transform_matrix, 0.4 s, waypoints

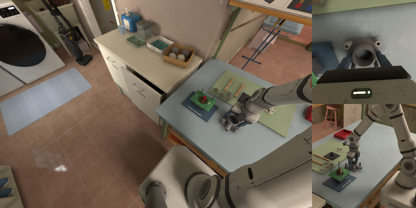R 468 58 27, -1 0 -100, 0 -100 0, 75. Base. Camera -26 198 626, 38 37 -85, 69 -72 0
matrix: 1.000 -0.001 -0.006 0.468 -0.001 -1.000 0.004 0.058 -0.006 -0.004 -1.000 0.027; gripper: 0.075
base: 0.000 0.000 0.000

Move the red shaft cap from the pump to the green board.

matrix: 1.000 -0.009 -0.005 0.468 -0.009 -1.000 0.002 0.058 -0.005 -0.002 -1.000 0.033; gripper: 0.078
